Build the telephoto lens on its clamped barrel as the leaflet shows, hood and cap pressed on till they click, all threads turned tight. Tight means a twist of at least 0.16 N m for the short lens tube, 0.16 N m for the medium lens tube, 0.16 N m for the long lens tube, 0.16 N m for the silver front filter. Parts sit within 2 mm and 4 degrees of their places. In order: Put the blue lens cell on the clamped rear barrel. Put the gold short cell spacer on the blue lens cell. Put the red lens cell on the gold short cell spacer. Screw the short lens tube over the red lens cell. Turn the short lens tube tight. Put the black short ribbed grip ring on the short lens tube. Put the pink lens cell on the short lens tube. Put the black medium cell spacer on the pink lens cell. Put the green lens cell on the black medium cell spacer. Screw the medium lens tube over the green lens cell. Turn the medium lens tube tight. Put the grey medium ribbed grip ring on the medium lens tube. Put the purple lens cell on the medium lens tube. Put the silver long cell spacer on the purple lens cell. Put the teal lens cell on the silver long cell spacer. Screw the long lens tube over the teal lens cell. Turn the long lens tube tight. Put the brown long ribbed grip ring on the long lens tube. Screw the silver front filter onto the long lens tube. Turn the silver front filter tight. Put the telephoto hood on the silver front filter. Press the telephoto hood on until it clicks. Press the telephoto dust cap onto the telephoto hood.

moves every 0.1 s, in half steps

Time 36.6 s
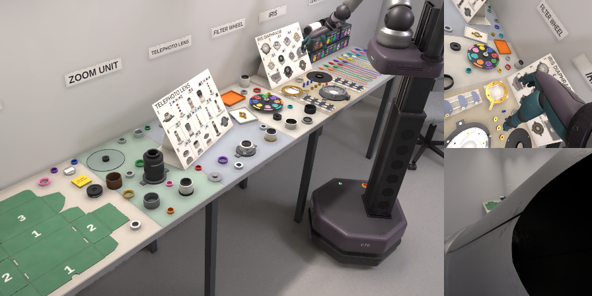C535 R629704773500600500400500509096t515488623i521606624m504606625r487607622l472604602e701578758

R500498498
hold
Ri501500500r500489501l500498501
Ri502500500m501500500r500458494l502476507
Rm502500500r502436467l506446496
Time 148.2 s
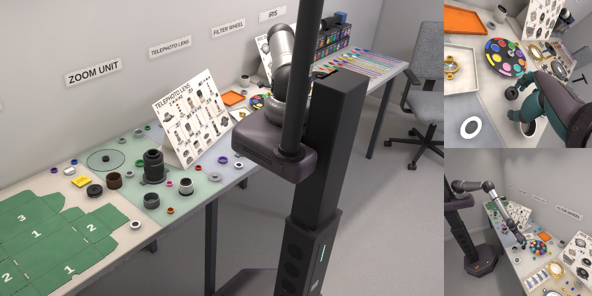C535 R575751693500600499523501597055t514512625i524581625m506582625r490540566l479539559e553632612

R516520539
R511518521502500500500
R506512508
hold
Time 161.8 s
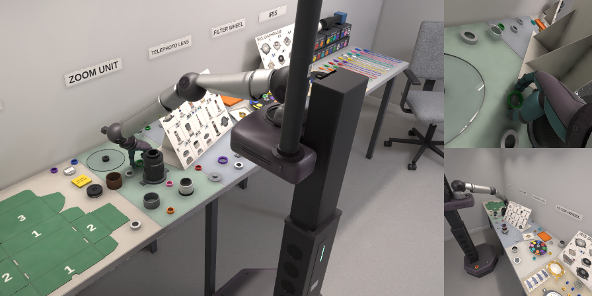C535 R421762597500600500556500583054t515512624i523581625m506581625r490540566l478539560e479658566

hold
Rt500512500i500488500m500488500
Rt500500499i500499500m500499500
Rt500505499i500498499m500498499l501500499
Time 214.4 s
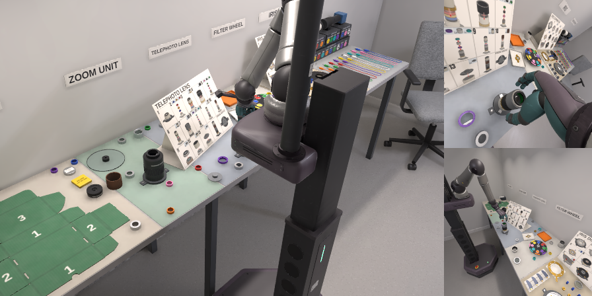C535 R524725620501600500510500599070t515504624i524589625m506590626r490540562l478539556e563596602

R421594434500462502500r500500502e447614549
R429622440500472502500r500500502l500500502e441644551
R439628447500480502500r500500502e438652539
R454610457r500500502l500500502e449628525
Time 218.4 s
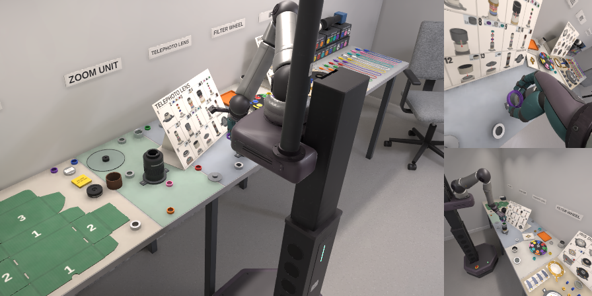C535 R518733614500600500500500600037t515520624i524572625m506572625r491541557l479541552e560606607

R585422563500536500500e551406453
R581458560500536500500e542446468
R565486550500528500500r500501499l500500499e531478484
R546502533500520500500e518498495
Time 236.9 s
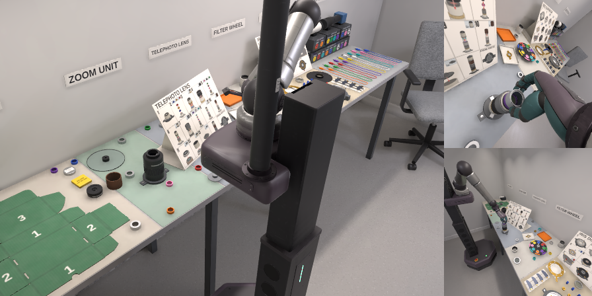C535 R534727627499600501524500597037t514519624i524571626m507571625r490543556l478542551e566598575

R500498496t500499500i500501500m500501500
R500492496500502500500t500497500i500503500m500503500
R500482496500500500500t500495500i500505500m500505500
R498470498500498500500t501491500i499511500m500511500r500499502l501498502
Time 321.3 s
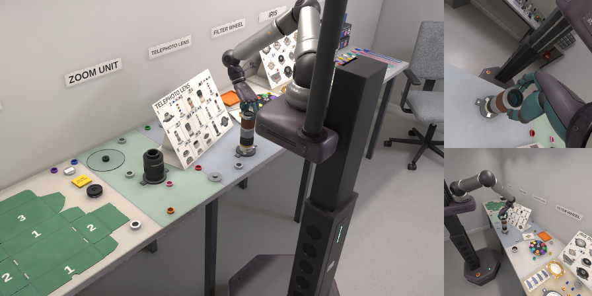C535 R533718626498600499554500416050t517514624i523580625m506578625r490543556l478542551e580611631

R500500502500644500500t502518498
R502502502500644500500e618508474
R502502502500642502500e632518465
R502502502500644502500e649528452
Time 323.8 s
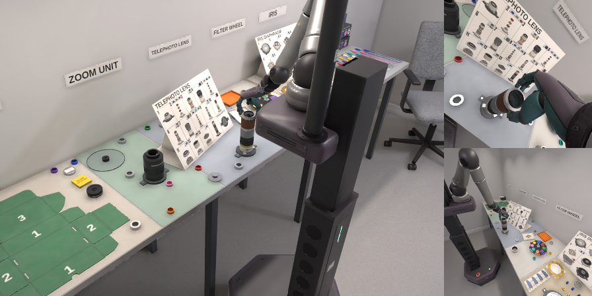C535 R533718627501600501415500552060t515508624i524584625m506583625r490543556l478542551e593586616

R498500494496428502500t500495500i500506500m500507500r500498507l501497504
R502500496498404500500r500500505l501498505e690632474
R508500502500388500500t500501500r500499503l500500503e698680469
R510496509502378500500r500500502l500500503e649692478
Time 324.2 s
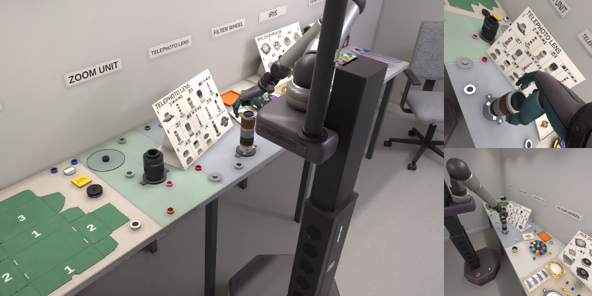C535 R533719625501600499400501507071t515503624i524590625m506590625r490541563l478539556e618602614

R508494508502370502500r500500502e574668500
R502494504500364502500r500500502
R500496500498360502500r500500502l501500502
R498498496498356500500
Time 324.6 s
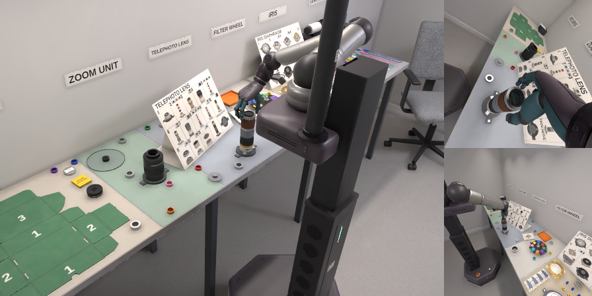C535 R534718627501600501422501438071t515504624i524590625m506590625r490541565l478539558e624625616

R498498496498354500500r500499501
R496498496498354500500
R496498496498354498500
R496498496498354498500
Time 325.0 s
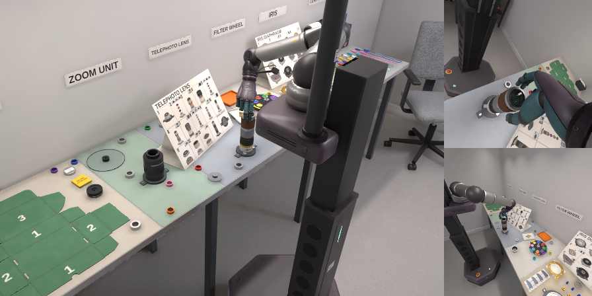C535 R534718627499600501492501400071t515504624i524590625m506590625r490540566l479539560e607629627

R498498496498354498500
R500496496500356498500
R500496496500356498500
R498498496500354498500
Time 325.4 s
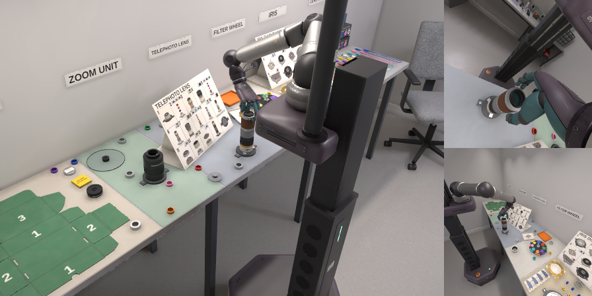C535 R534718627499600500567501426071t515504624i524590625m506590625r490540566l479539560e589625632

R498498496500354496500
R498498496500354498500e440458501
R500498498500356498500
R500498498500356500500e474456493
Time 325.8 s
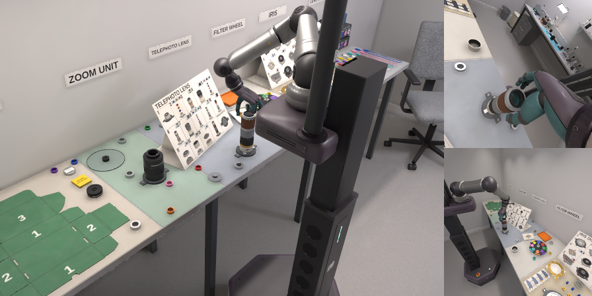C535 R534718627500600500600500499071t515504624i524590625m506590625r490540566l479539560e579619633

R500498498500356498500
R500498498502356500500e505446486
R500498498502356500500
R500498496500356500500e537438478
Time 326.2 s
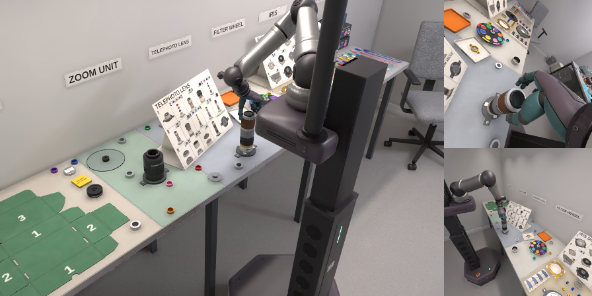C535 R533718627500600500569500572071t515504624i524590625m506590625r490540566l479539560e578610631

R500498496500356500500
R500498496500356500500e570434466
R500498496500356500500e584436456
R500498496500356500500
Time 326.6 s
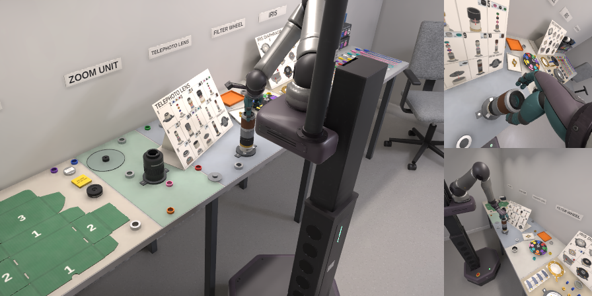C535 R533718627500600500495500600071t515504624i524590625m506590625r490540566l479539560e588599625

R502498496500356500500
R504498494500356502500e603464445
R506498494500354500500
R508500496500354500500
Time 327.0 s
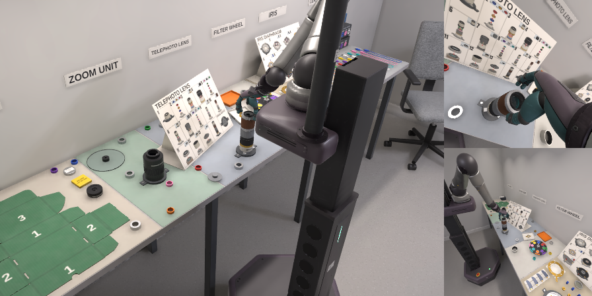C535 R532718626500600500424500564071t515504624i524590625m506590625r490540566l479539560e602592617

R510500501500356500500
R512500503500356500500e593578489
R512500505500358500500
R508498506500358500500
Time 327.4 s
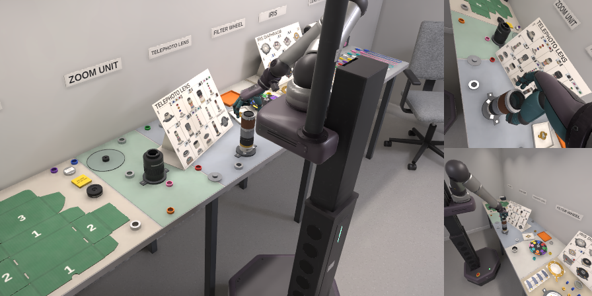C535 R533718626501600500401501488071t515504624i524590625m506590625r490540566l479539560e616601615

R504498504498358500500
R500498504498356500500
R500498502498356500500
R498498502498356500500
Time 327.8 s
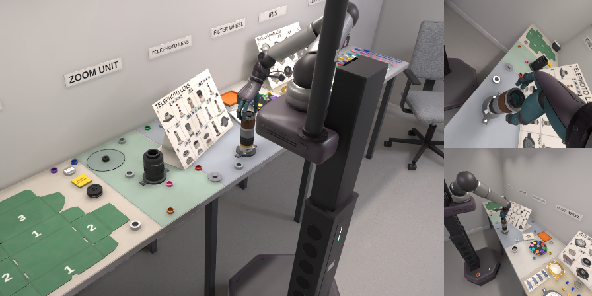C535 R534718626500600501441501419071t515504624i524590625m506590625r490540566l479539560e610612622

R498496502498356500500
R496496500498356498500
R496496500498356498500e384510534
R496498500498358498500
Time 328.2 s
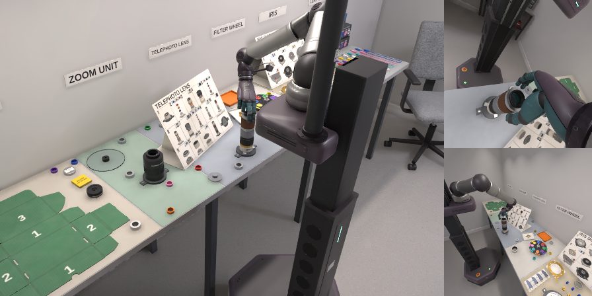C535 R534718626500600501519501402071t515504624i524590625m506590625r490540566l479539560e593615630

R496498500500358498500
R496498500500356498500e407486509
R496498498500376498500
R498498498500420498500
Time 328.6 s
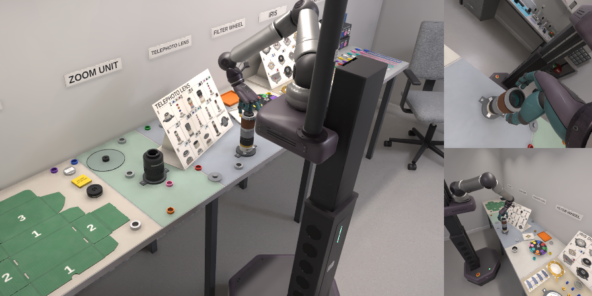C535 R534718627500600500583500445071t515504624i524590625m506590625r490540566l479539560e578613632

R498498498500462500500
hold
R500498500500496500500
hold
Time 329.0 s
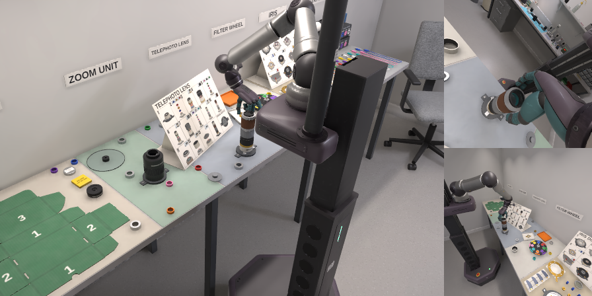C535 R534718627500600500591500460071t515504624i524590625m506590625r490540566l479539560e575612631

hold
Rt500505500i500495500m500495500
Rt500512500i500488500m500488500
Rt500512500i500488500m500488500
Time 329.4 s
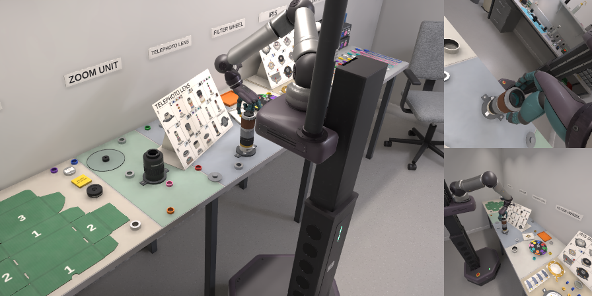C535 R534718627500600500592500460062t515508624i524585625m506585625r490540566l479539560e575612631

Rt500511500i500488500m500488500
Rt500499500i500499500m500499500
Rt500505500i500498500m500497499r500500499l500500499
R498500498t501513498i499495499m500495498r500500497l500500497
Rt501518498i499492499m500491498
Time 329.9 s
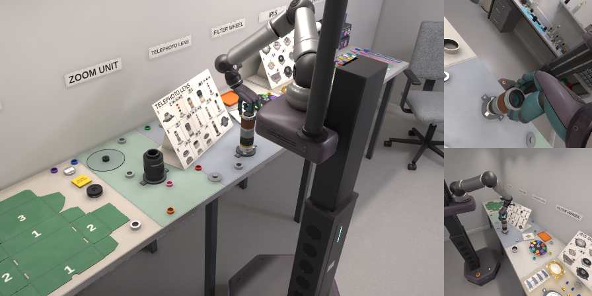C535 R534718627500600500592500460052t515513625i524580626m506581626r490540565l479539559e575612631

R500500498500504500500t501516498r500500497
R500500498500526500500t501517498i499489499m500489498r500500497l501501498
R502500498500554500500l501501498
R502500498500588500500r500500497l501501498e548518501
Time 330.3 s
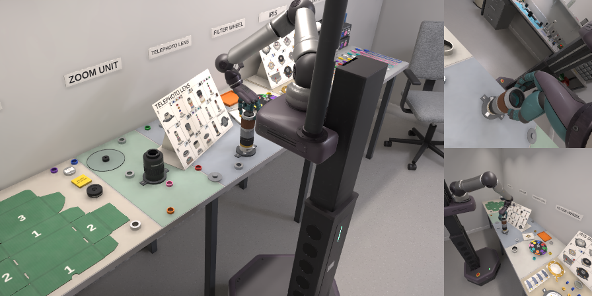C535 R534718627501600500586500449051t515514624i524579625m506580625r490540561l479540555e576613632

R500500498500614502500r500500497l500500498
R500500498500630500500
R500500498500638500500r500501498l500500498e597512485
R500500498500640500500
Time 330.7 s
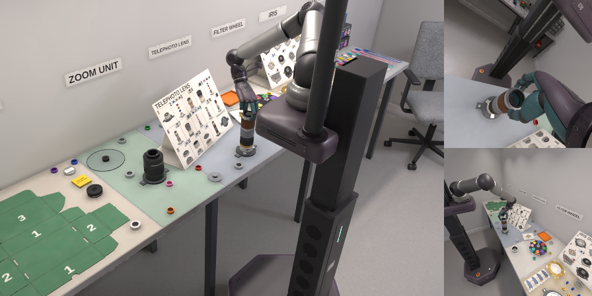C535 R534718627501600500535500406051t515514625i524579625m506580625r491540558l479540553e588615631

R500500498500640502500
R500500498500642502500t501518497r499501499l500501499e616490458
R500500498500642502500
R500500500500642500500
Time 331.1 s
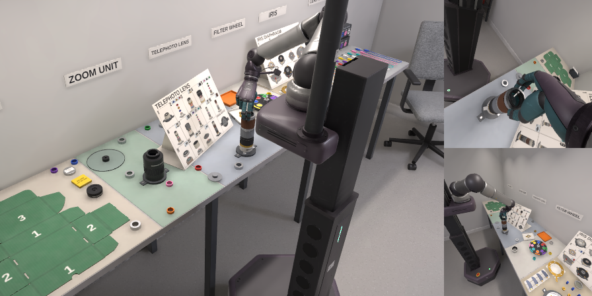C535 R534718626500600500458500409051t515514624i524579625m506580625r490541557l479541552e606614625

R500500498500640500500i498491499r500501499l500501499
R500500498502640500500
R500500498502640502500
R498498500502642502500
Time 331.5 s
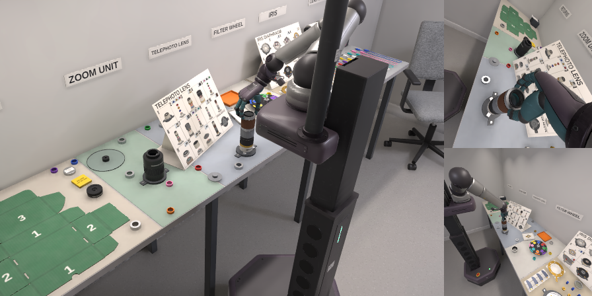C535 R534718626501600500406501467051t515513624i524579625m506579625r490542556l478542551e617605616

R498498500502642502500
R498498500502642500500
R498498500502642500500e397442520
R500498502502640500500
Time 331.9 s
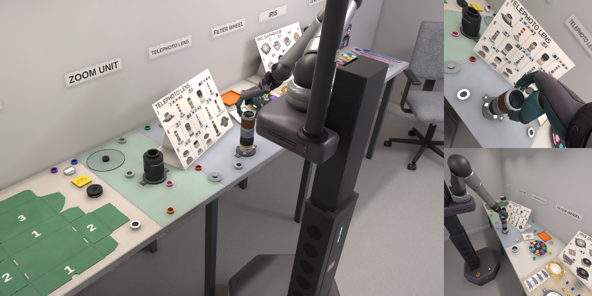C535 R533718626500600499411500545051t514512624i523578625m506579625r490542556l478542551e608593615

R502500502502640498500
R502500500502640496500i500494499m501493498r500501499e389522550
R502500498502640496500
R502500498502640496500e401554551
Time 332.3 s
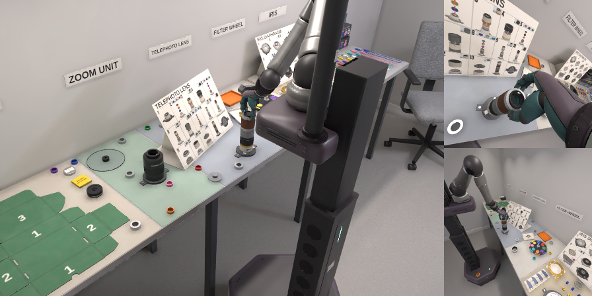C535 R533718627499600499470500595051t514512624i524577625m506579625r490543556l478542551e591595622

R502500498500640496500
R500500496500640498500e422562536
R500500496500640498500
R498500496500640498500e455564526
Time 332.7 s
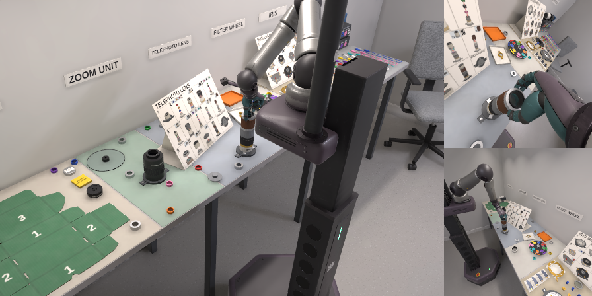C535 R534718627499600500547500588051t515512624i524578625m507579625r490543556l478542551e578604628

R498500496500642498500
R498500496498642500500t503519497i498493499e485562517
R496500498498642500500
R496500498498642500500e517556513
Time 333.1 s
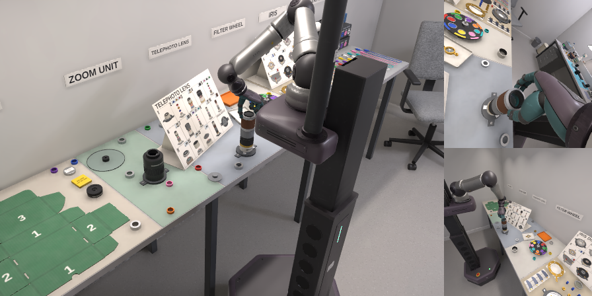C535 R534718627500600501596500528051t516512624i524578625m507579625r490543556l478542551e575613631

R496498498500642500500
R496500498500642502500
R496500500500642502500
R498500500500642502500e572536496
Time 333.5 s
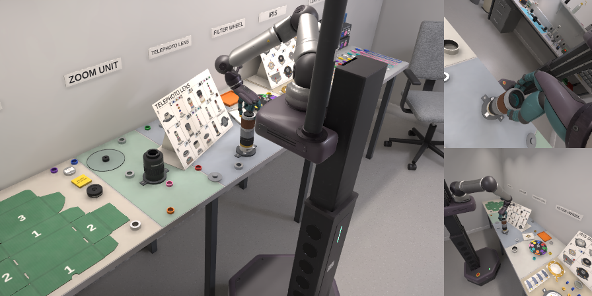C535 R534718626501600501587500451051t516512624i524578625m507579625r490543556l478542551e581620633

R498500500500642502500
R498500500500642502500
R498500502500642502500
R498500502500642502500e612514466
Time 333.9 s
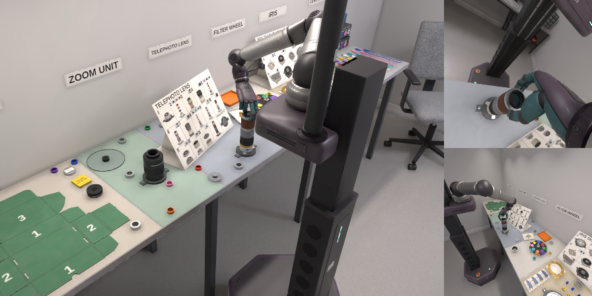C535 R534718626501600500526500404051t515512624i523578625m506579625r490543556l478542551e596623630

R498498502502642502500
R498498502502644502500
R498498502502644502500
R498500502502644502500
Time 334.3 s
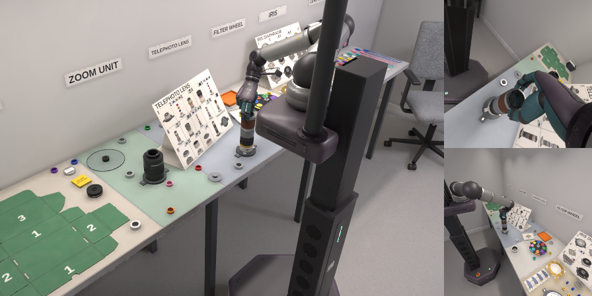C535 R534718626502600500449501414051t514513624i523578625m506579625r490543556l478542551e614622623

R498500502502644502500
R498500502504644502500
R498500502504642502500
R498500500504640502500
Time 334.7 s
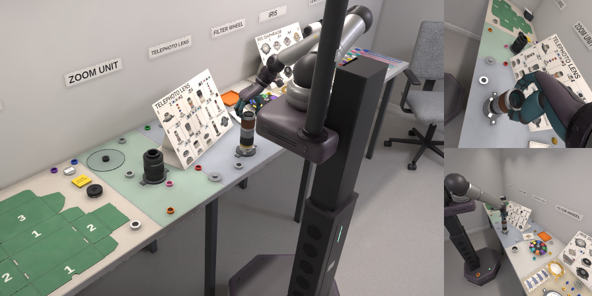C535 R534719626502600499403502477051t514513624i523578625m506580625r490543556l478542551e623610614

R498500500502634502500
R502498502504602502500
R502496504506562502500t505519498i500492499m499491499
hold
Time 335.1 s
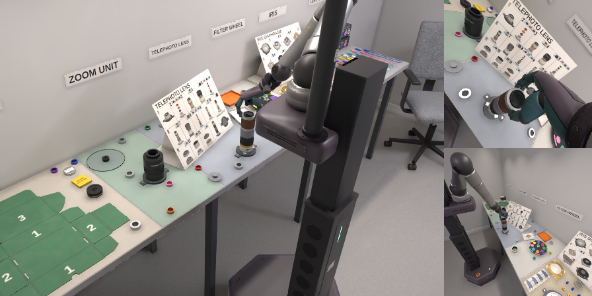C535 R533719626500600498407501537051t514513624i523579625m506580625r490543556l478542551e605591615

hold
hold
hold
Rt501511499i499494500m500494499
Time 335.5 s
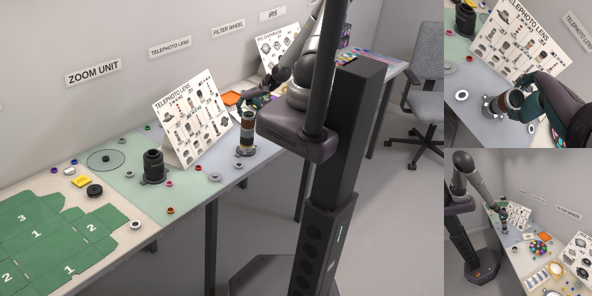C535 R534718626500600500409500541051t516514624i524579625m505580626r490543556l478542551e603590616

R500498500500502500500t500502500i500499500m500499500
R500498500500500500500t500499500i500502500m500502500
R500500500500492500500t500497500i500504500m500504500
R500500498500476500500t500493500i500508500m500508500r500499501l500499501
R498500498500454500500t499490500i500509500m500508500r500499502l500500503
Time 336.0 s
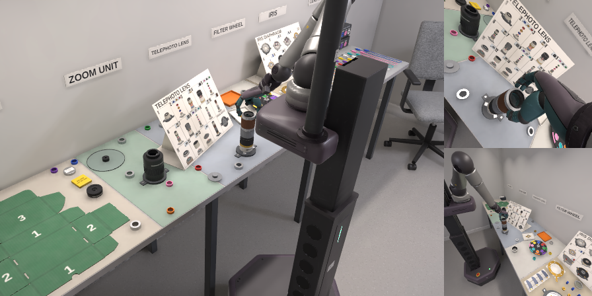C535 R533718626500600500406500534062t516508624i524585626m506586626r490542556l478542551e604591615

R500500498500426500500t499493500i500506500r500499505l500499504
R502498500500402500500t499497500m501502500r500499504l501497504e637642479
R506498502502384500500r500499506l501498505
R506496504502372502500r500499505l500500503
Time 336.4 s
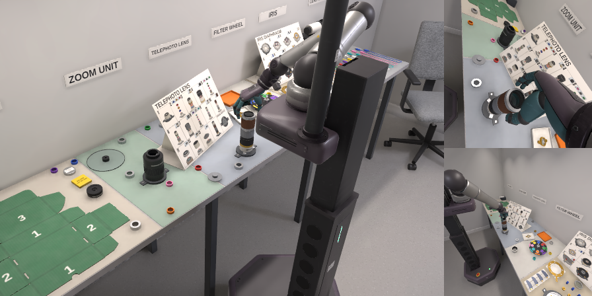C535 R533719626501600500402501480071t515503624i524590625m506590626r490541562l479539557e623609613

R502496500500366502500t500501500r500499505l500500503
R500498498498364500500r500500502
R498498496498362500500r500500502
R498498496498364500500
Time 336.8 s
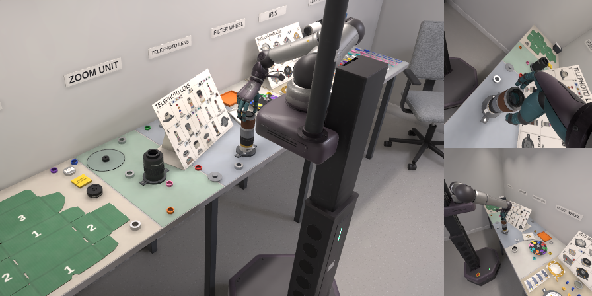C535 R534719627500600501443501418071t515504624i524590625m507590626r490540566l478539559e620625619

R498498496498396500500
R498498496498438498500
hold
hold
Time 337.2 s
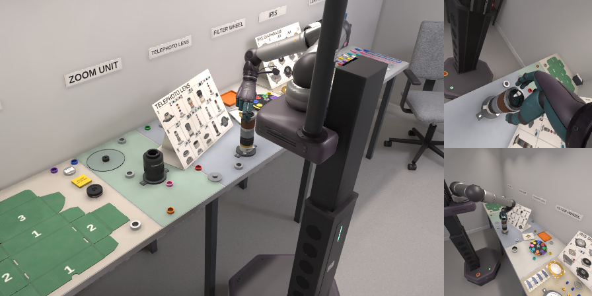C535 R534718627500600500476500403071t515504624i524590625m507590626r490540566l478539559e610627625

hold
hold
Rt500509500i500491500m500491500
Rt500512500i500488500m500488500
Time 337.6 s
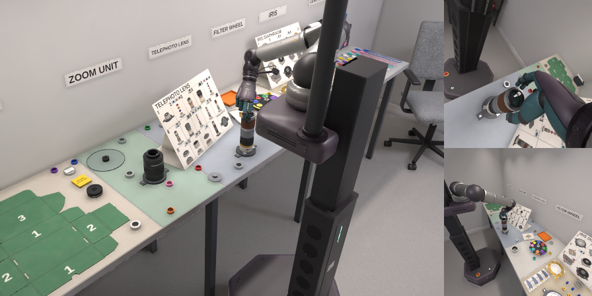C535 R534718627500600500476500403062t515508625i524585626m507585626r490540566l478539559e609627626

Rt500511500i500489500m500488500
Rt500510500i500489500m500489500
Rt500506500i499497500m500497499r500500499
Rt501517498i499492499m500492498r500500497l501500498
Rt502529494i498488498m499488496
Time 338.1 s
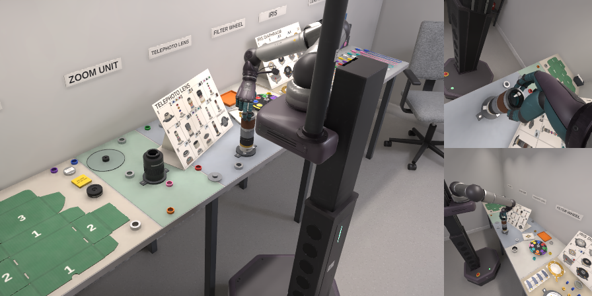C535 R533718626500600500476500403052t515513625i524580626m507579626r490540565l479539559e609627626

Rt502529494i499486498m499487496r500500497l501501497
R500498498500510500500t502530493i498483497m499484495r500500497
R500498498500536500500l500500498
R502498498500562500500r500500497l500500498
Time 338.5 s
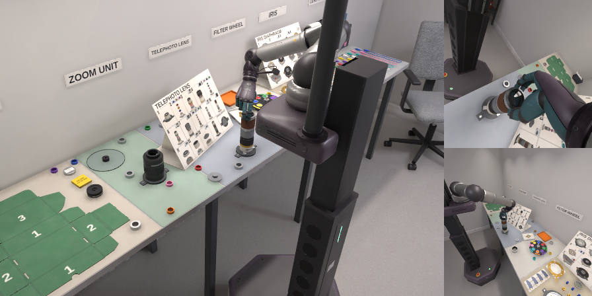C535 R533718627501600500471500404050t515514624i524579626m506579625r491540562l479540556e610627625

R502498498502580500500l500500498
R502498498502590500500r499500497l500501498
R500498498500596500500
R500498498500596502500r500501497l500501498
